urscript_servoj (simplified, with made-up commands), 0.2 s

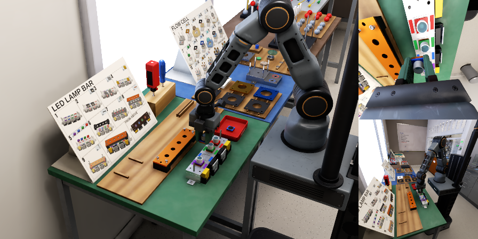R joints -23 21 130 -1 29 114, 376 132 103, 0 -1 -100, -100 0 0, 25. Torso joints 586. Base. Camera -155 1264 1029, 40 -72 -56, -87 -48 0
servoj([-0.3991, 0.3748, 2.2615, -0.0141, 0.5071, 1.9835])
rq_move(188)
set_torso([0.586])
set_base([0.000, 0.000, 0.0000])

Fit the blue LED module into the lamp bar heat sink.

servoj([-0.4760, 0.4121, 2.2742, 0.0014, 0.4575, 2.0474])
rq_move(255)
